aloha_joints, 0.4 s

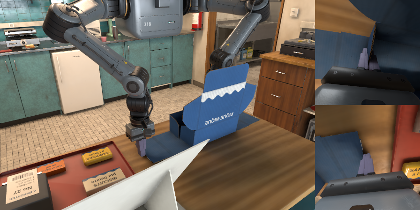R joints 83 48 -123 98 -53 -9 -42, 426 -309 13, 0 0 -100, -1 -100 0, 0. L joints 88 18 -133 107 -44 -40 -8, 453 114 30, 45 0 -90, 0 -100 0, 6. Torso joints 556. Base. Camera 1086 -636 537, -78 47 -41, 53 85 -2
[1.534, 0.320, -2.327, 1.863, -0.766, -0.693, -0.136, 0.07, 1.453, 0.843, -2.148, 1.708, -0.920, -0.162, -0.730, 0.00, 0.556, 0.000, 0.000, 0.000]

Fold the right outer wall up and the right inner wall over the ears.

[1.519, 0.317, -2.348, 1.867, -0.739, -0.743, -0.144, 0.00, 1.464, 0.987, -2.104, 1.745, -0.822, 0.002, -0.859, 0.00, 0.555, 0.000, 0.000, 0.000]
